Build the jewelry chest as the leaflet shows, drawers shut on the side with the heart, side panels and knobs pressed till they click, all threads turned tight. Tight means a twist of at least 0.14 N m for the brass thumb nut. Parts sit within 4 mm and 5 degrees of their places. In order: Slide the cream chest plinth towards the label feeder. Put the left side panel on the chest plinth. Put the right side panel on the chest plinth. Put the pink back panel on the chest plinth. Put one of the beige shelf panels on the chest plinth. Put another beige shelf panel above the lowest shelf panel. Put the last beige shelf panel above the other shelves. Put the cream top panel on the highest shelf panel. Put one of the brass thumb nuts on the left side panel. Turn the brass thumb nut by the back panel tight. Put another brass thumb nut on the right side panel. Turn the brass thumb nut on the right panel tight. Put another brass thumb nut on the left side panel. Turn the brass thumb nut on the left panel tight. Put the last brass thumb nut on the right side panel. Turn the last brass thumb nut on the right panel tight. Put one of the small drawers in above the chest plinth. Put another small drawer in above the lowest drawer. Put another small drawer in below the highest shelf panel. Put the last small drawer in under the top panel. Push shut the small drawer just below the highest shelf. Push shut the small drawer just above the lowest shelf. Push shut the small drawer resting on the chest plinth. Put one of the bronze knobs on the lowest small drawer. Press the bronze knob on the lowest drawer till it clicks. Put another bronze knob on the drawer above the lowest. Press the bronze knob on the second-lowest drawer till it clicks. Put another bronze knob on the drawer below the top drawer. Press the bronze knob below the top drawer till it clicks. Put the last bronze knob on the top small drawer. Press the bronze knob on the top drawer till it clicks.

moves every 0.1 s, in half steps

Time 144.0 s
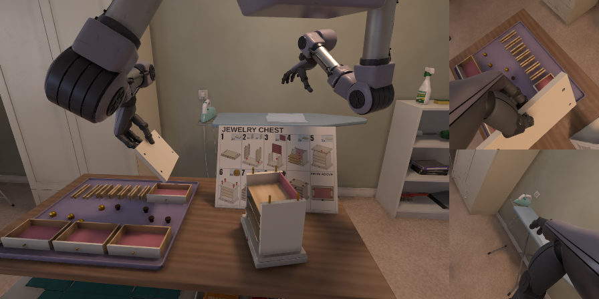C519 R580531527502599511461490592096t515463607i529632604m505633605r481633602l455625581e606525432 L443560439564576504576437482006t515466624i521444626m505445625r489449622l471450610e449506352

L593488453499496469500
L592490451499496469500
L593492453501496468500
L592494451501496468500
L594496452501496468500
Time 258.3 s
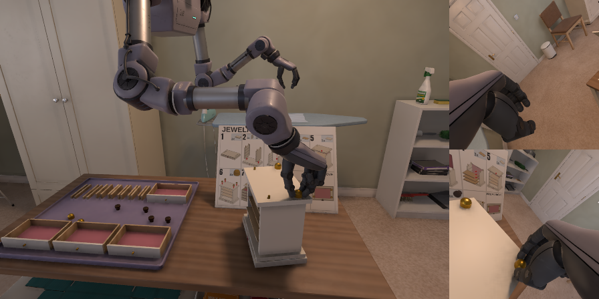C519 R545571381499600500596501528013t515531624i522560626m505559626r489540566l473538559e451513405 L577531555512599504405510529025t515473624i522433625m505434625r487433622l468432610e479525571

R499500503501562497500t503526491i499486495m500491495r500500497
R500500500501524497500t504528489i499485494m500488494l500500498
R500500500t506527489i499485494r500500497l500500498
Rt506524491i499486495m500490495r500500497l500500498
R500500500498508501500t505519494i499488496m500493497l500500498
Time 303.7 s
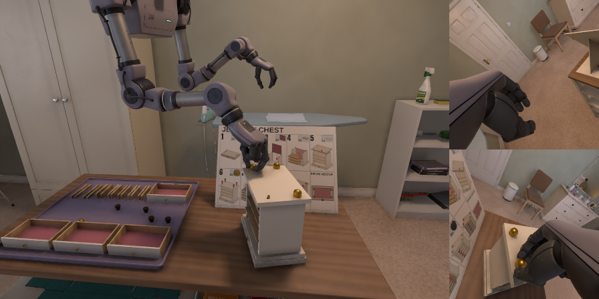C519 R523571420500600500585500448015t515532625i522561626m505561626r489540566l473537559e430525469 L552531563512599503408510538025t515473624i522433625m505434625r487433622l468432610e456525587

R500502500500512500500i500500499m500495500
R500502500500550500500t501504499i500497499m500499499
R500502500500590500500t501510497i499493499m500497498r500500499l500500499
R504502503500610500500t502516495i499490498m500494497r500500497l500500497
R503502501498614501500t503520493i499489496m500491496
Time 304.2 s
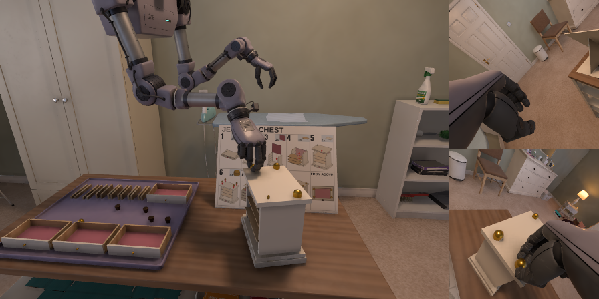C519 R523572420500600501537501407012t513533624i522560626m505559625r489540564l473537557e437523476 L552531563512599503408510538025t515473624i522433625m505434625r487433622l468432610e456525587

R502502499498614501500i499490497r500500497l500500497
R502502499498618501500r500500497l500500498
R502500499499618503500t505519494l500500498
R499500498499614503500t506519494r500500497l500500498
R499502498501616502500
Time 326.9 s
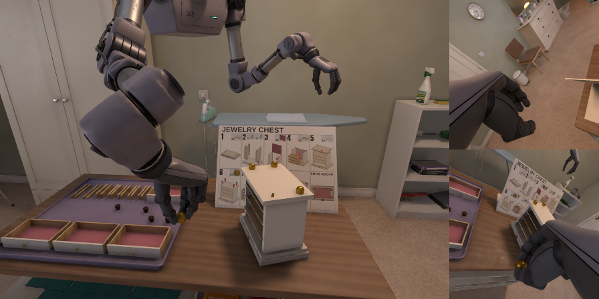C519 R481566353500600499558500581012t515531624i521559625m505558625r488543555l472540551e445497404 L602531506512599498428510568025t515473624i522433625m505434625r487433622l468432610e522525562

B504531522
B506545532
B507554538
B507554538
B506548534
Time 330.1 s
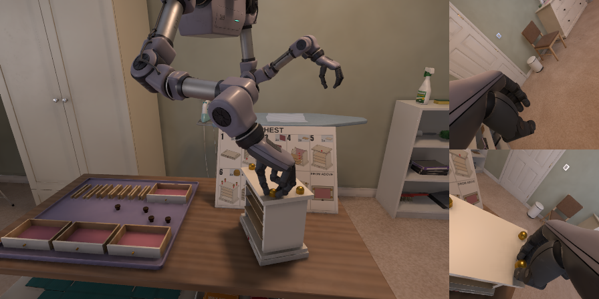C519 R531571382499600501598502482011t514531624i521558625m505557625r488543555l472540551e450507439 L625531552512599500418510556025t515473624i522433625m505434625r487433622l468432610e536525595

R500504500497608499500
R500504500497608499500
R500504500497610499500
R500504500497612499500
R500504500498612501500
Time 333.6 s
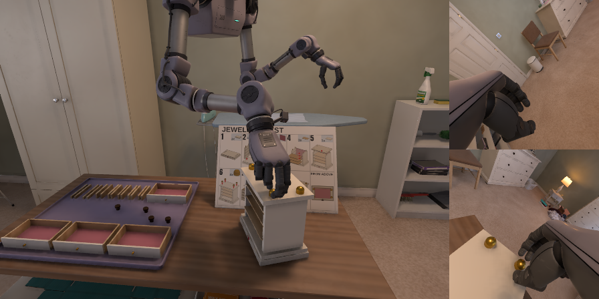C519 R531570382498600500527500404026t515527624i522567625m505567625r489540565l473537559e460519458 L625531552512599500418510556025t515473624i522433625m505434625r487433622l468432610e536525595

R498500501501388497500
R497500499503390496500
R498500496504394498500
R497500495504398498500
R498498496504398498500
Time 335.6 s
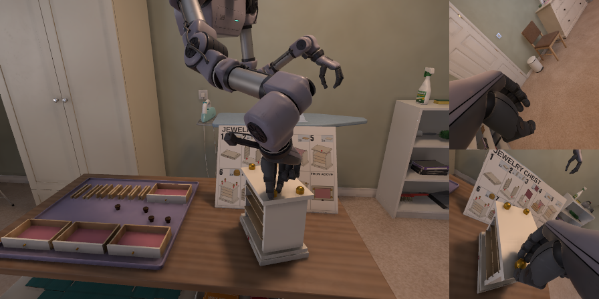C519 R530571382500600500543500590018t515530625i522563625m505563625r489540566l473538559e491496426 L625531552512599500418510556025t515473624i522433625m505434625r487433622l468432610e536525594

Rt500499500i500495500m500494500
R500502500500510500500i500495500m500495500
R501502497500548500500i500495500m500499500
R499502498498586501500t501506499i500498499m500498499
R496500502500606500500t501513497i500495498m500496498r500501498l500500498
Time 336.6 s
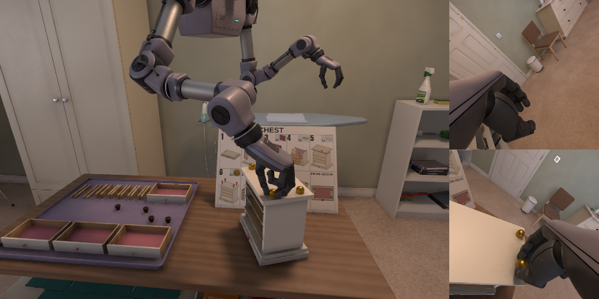C519 R530571382499600501596501472011t515533624i522560625m505559625r489540560l473538556e450507439 L625531552512599500418510556025t515473624i522433625m505434625r487433622l468432610e536525595

R503500501499606498500r500501497l500500498
R503500501497608499500
R503498501497608499500r500501498l500501498
R503498501498612501500
R502500499498612501500r500501498l500501498
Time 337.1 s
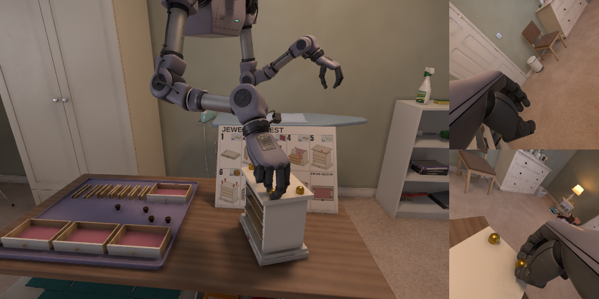C519 R531571382500600501530501404011t514533624i522560625m505559625r488541557l473539553e458518457 L625531552512599500418510556025t515473624i522433625m505434625r487433622l468432610e536525594

R502500499498612501500
R502498499499610503500
R502498499499612503500r500501499l500501499
R502498499499612503500
R502498499499614503500
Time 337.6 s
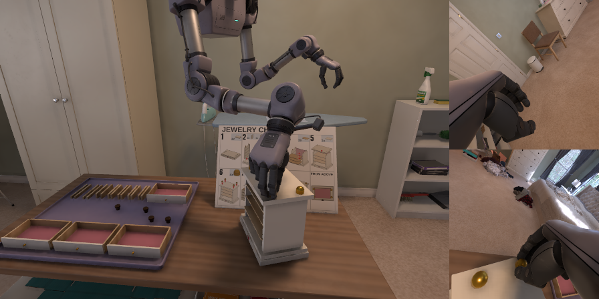C519 R531571382501600500444501417011t515533624i522559625m505558625r488543555l472540551e485520459 L625531552512599501418510556025t515473624i522433625m505434625r487433622l468432610e536525594

R502498499501612502500
R502498499501610502500
R502498499501610502500
R500496500501610502500
R501496502501574502500
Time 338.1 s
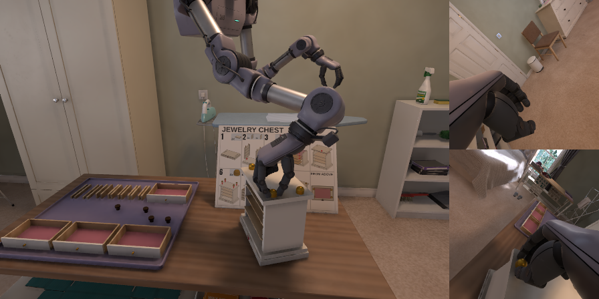C519 R530571381501600499400501510011t514533624i522559625m505558625r488543555l472540551e508505445 L625531552512599500418510556025t515473624i522433625m505434625r487433622l468432610e536525594

R501496502501532502500
hold
hold
Rt502514495i499492497m500493496
R502496499502502499500t501506499i500497499m500497499
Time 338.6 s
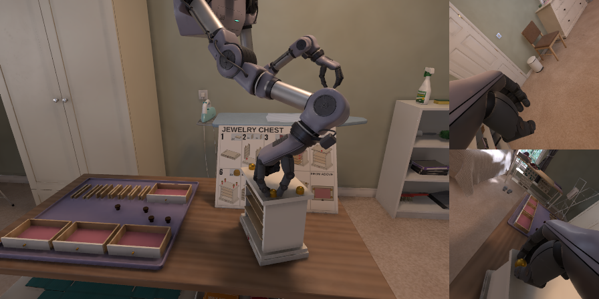C519 R530571382500600499401500517011t515533624i522560625m505558625r488543555l472540551e512501442 L625531552512599500418510556025t515473624i522433625m505434625r487433622l468432610e536525594

R502496499502504499500t500499500i500501500m500501500
R502494499500498500500
R502494499500458500500t500499500
R502496499500414500500i500500499m500500499
R501500502500392500500t500498500i500502500m500501499
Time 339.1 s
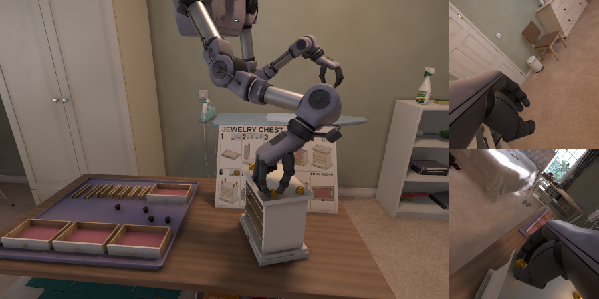C519 R530570382500600500402500478016t515531625i522562625m505561626r488543555l472540551e506507447 L625531552512599500418510556025t515473624i522433625m505434625r487433622l468432610e536525594

R502498499498390501500t500494500i501506500m500506499r500499502l500499502
R500500500498386501500t500495500m500507499r500498506l500499504
R499502503500390500500t500498500i500503500r500498507l500499504
R498502501499390498500m500501500r500498506l500499505
R500500500499388498500r500499505l500499504
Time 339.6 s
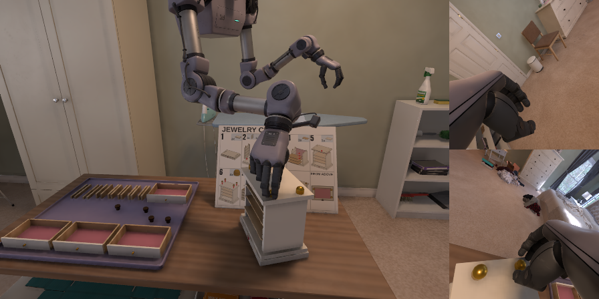C519 R531570382499600500467500405026t515527624i522567626m505568625r489540563l473538557e482520460 L625531552512599500418510556025t515473624i522433625m505434625r487433622l468432610e536525595

R498500501499386498500l500499503
R498502501501390497500r500500502
R500502500501390497500l500500501
R500500500501390497500
R498500501501388497500
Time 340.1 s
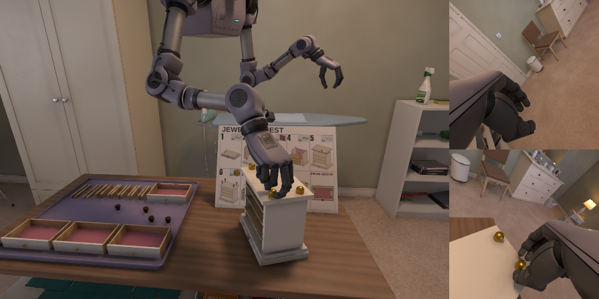C519 R531570382499600499564500423025t515527624i522567626m505567625r489540566l473538559e455517455 L625531552512599500418510556025t515473624i522433625m505434625r487433622l468432610e536525595

R497500499502388499500
R497500499504394498500
R498498496504396498500
R498498496504400498500
R500498496504396498500
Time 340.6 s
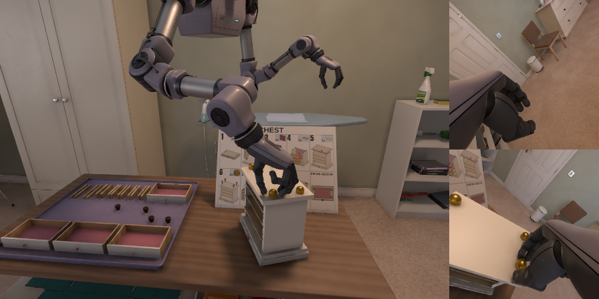C519 R530571382499600498600501508025t515527624i522567626m505567625r489540566l473538559e451505437 L625531552512599500418510556025t515473624i522433625m505434625r487433622l468432610e536525594

R500498496504394500500
R501498497504390500500
R502498499504390500500
R500498500503394501500
R502496504503420501500
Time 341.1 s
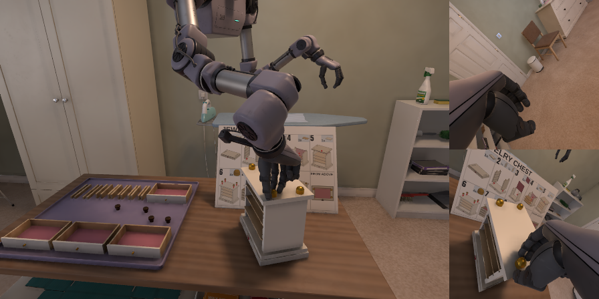C519 R530571381501600498556501583025t515527624i522567626m505567625r489540566l473538559e482499427 L625531552512599501418510556025t515473624i522433625m505434625r487433622l468432610e536525594

R503494505504462503500
R499498503502490504500
hold
Ri500499500
R501502502t500504500i500495500m500497501
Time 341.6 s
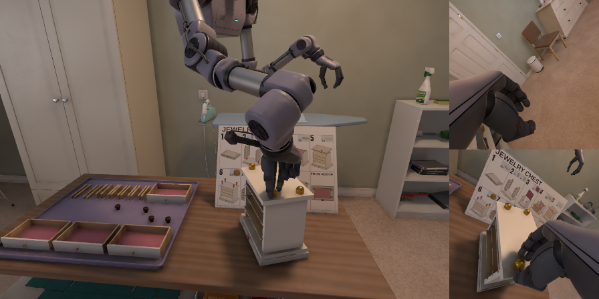C519 R530570382500600500541500591025t515527624i522567626m505567625r489540566l473538559e491496426 L625531552512599500418510556025t515473624i522433625m505434625r487433622l468432610e536525594

R498506501501504502500t500505500i499494500m500496501
R498506501t500505500i499494500m500495500
R498504501500504500500t500499500i499494500m500494500
R501502502500504500500t500499500i499494500m500494500
R500502500500506500500i500499500m500494500
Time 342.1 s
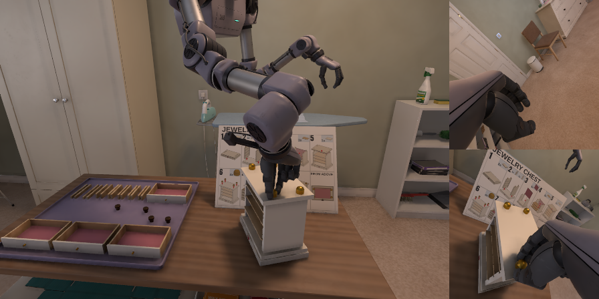C519 R530571382500600500544500590015t515529625i521559626m505559626r489540566l473538559e490496426 L625531552512599500418510556025t515473624i522433625m505434625r487433622l468432610e536525594

R501500497500532500500t500505499i500496499m500498499
R498502496498572501500t501512497i500494498m500497498r500500498l500500499
R496502500500600500500t501518495i499489496m500494496r500500497l500500497
R498502501499608498500t502517495i499488496m500491496
R501500502499610498500t503515495r500500497
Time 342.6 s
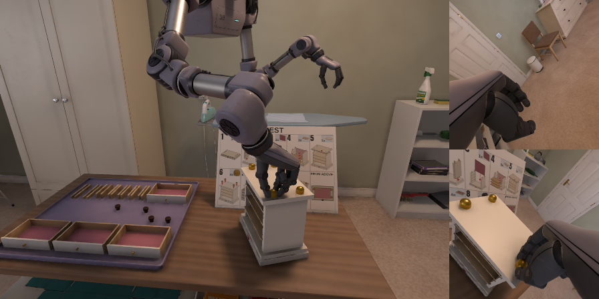C519 R530571382498600500593502537011t513533624i521558626m505559625r489540563l473538557e464503431 L625531552512599500418510556025t515473624i522433625m505434625r487433622l468432610e536525595

R499500503499608498500i499490496m500491496r500500497l500500498
R501500502498606496500i499489496m500492496l500500498
R501500502498600496500r500500497l500500498
R501500502498602496500t504516495i499490496l500501498
R501500502499606498500
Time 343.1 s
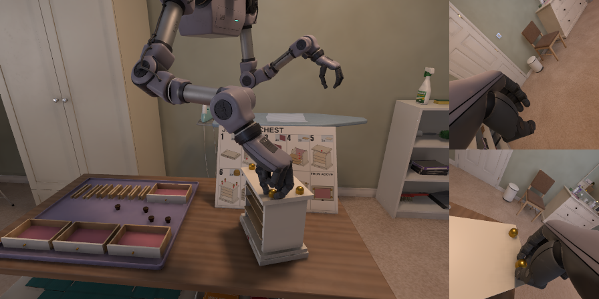C519 R530572382500600501585501447011t514532624i521558626m505559625r489540558l473538554e449510445 L625531552512599500418510556025t515473624i522433625m505434625r487433622l468432610e536525595

R503500501497610499500r500501498l500501498
R503500501498612501500
R503500501498612501500
R503500501498610501500r500501499l500501499
R503498501498612501500
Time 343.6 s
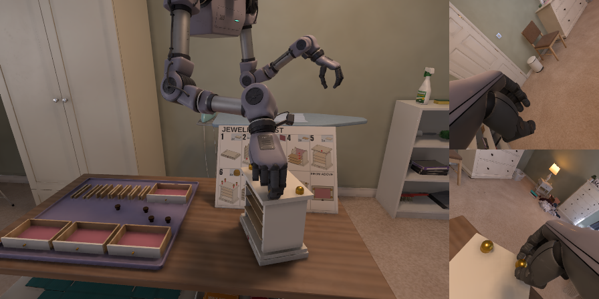C519 R530572382501600501501501400011t514532624i521558625m505559625r488542556l472539552e465521460 L625531552512599500418510556025t515473624i522433625m505434625r487433622l468432610e536525594

R503498501499612503500
R503498501499612503500
R503498501499612503500
R503498501501610502500
R503498501501610502500
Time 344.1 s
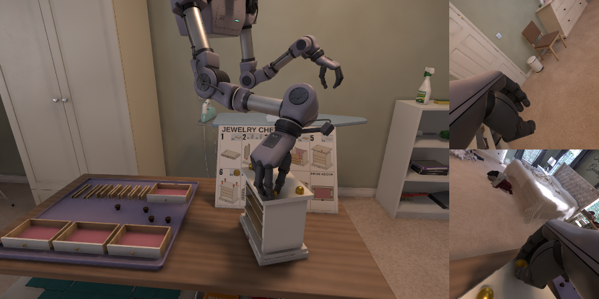C519 R530572381501600500416501445011t514533624i521558625m505559625r488542556l472540551e493517456 L625531552512599500418510556025t515473624i522433625m505434625r487433622l468432610e536525594

R502498499501612502500
R503498501501612502500
R501498502501592502500
R501498502501554502500t505515495r500501499
hold
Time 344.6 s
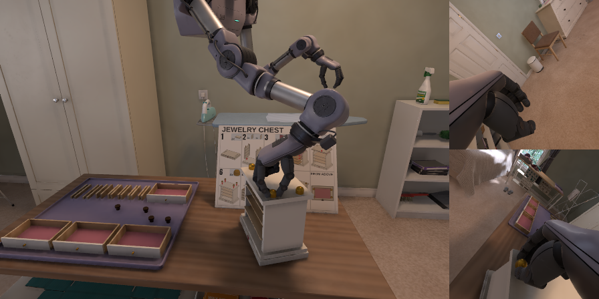C519 R530572382500600500401500516011t515533624i521558625m505559625r488542556l472540551e512501442 L625531552512599500418510556025t515473624i522433625m505434625r487433622l468432610e536525594

R503498501
hold
Rt502509497i499494498m500495498
R502498499500502500500t500501500i500499500m500499500
R502496499499504498500t500499500i500501500m500501500
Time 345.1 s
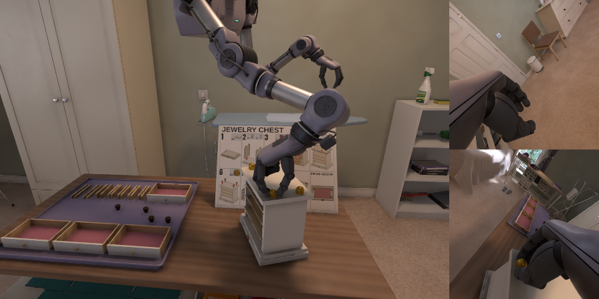C519 R530571382499600500401499517013t515531624i522560626m505560626r488543555l472540551e512500442 L625531552512599500418510556025t515473624i522433625m505434625r487433622l468432610e536525594

R502494499499506498500
R500494500500488500500t500499500i500500499m500500499
R502496499500444500500t500499500i500500499m500500499
R501500502500406500500t500496500i500503500m500503499
R501500502500390500500t500495500i501507500m500506499r500498504l500499503
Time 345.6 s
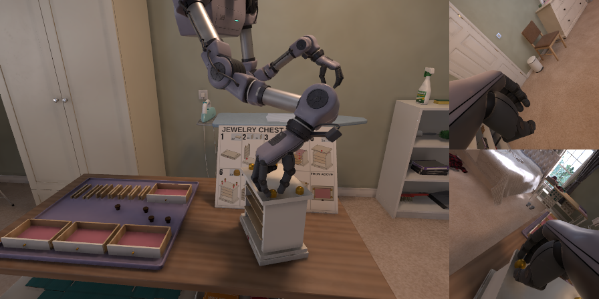C519 R530570382500600500404500473019t515529624i522563626m505563625r488543555l472540551e505509449 L625531552512599500418510556025t515473624i522433625m505434625r487433622l468432610e536525594

R501500502500388500500t500497500i501507500r500499505l501498505
R501500502500388500500i500503500m500503500r500500507l501498506
R499502503498386501500r500499506
R498500501497388499500r500499505l500500503
R498500501499390498500m500499500r500499503
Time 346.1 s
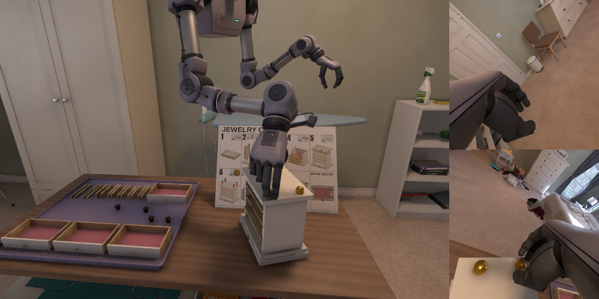C519 R531570382500600500473500404026t515527624i522567626m505567625r489541565l473538559e480521461 L625531552512599500418510556025t515473624i522433625m505434625r487433622l468432610e536525595

R498500501500388500500
R498500501499388498500
R498500501501386497500
R497500499501388497500
R499498498501392497500
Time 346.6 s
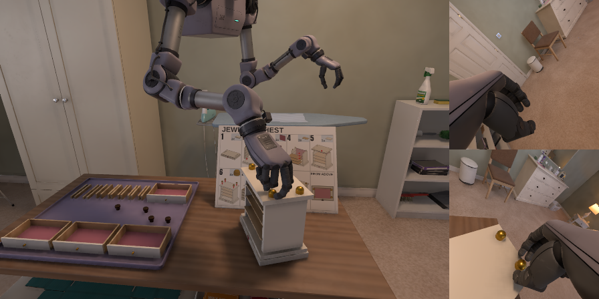C519 R531571382499600500567500426025t515527624i522567626m505567625r489540566l473538559e454516454 L625531552512599500418510556025t515473624i522433625m505434625r487433622l468432610e536525595

R497498499501394497500
R497500499502396499500
R499500498502398499500
R499498498504396498500
R498496496504392498500
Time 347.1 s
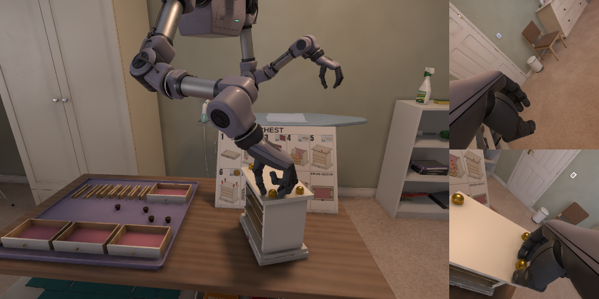C519 R530571382499600499599501512025t515527624i522567626m505567625r489540566l473538559e451505436 L625531552512599500418510556025t515473624i522433625m505434625r487433622l468432610e536525594

R500496496502390499500
R501498497502388499500
R500498500503390501500
R500498500503394501500
R502496504504426503500
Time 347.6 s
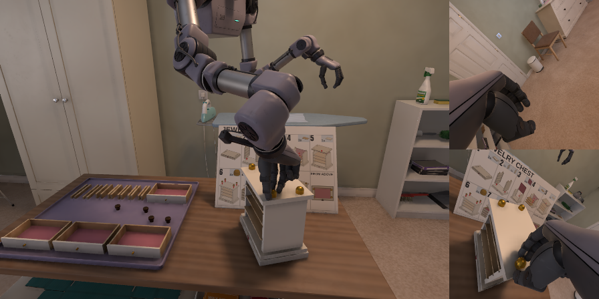C519 R530571381501600498554501584025t515527624i522567626m505567625r489540566l473538559e483499427 L625531552512599501418510556025t515473624i522433625m505434625r487433622l468432610e536525594

R503496505504468503500
hold
hold
R500502500i500498500
R500506500500504500500t500504500i499495499m500496500
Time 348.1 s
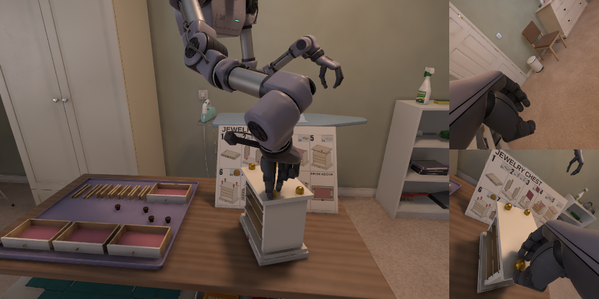C519 R530571382500600500541500591025t515527624i522567626m505567625r489540566l473538559e491496426 L625531552512599500418510556025t515473624i522433625m505434625r487433622l468432610e536525594

R500506500i499494499
R500504500500504500500t500504500i500495500m500496500
R500500500500504500500t500504500i500497500m500496500
R500500500500512500500t500499500i500496500m500496500
R499502498498548501500i500500501m500496500
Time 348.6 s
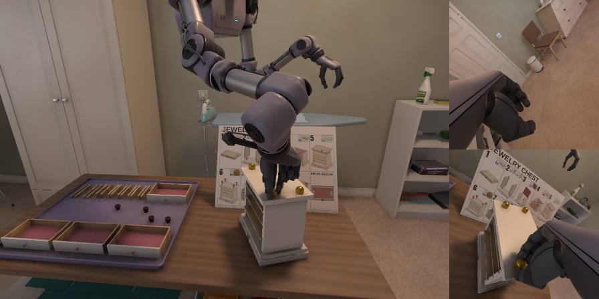C519 R530571382500600500547500588015t515530625i522561625m505560625r489540566l473538559e489497426 L625531552512599500418510556025t515473624i522433625m505434625r487433622l468432610e536525594

R499502498498586501500i500501500m500496500
R496502502500606500500m500496500
R499502503501610497500t500505499i500496499m500498499
R499502503501608497500t501512497i499492498m500495497r500500498l500500498
R499502503499608498500t502517495i499490497m500493496r500500497
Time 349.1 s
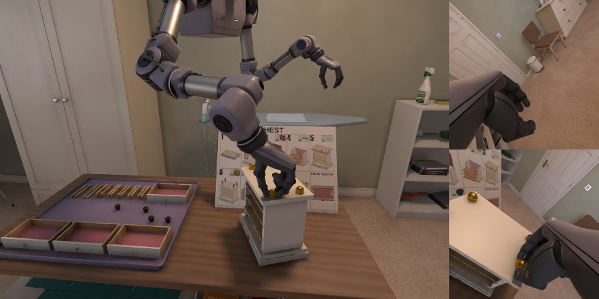C519 R530572382498600500599502511013t514532624i522560625m505559625r489541564l473538558e456504434 L625531552512599500418510556025t515473624i522433625m505434625r487433622l468432610e536525595

R501500502499606498500t503516495m500492496l500500497
R501500502498608496500i499491497r500500497
R501500502498608496500r500500497l500500498
R501500502497608499500l500500498
R503500501498610501500i499490497r500501497l500500498
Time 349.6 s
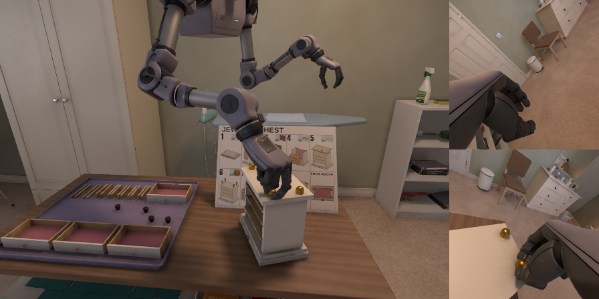C519 R530572382500600501564501423011t514533624i522560625m505558625r489541560l473538555e451514451 L625531552512599500418510556025t515473624i522433625m505434625r487433622l468432610e536525594

R503500501498610501500
R503500501498610501500r500501497l500501498
R503500501498610501500
R502500499499612503500
R500500500499610503500r500501499l500501499
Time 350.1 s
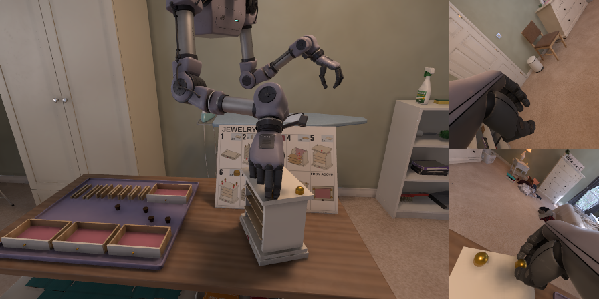C519 R530572382501600501471501404011t514532624i522559625m505558625r488542557l473539552e474521461 L625531552512599500418510556025t515473624i522433625m505434625r487433622l468432610e536525594

R503500501499610503500
R503500501500612504500
R501500502502612504500
R500500500501608502500
R500500500501612502500
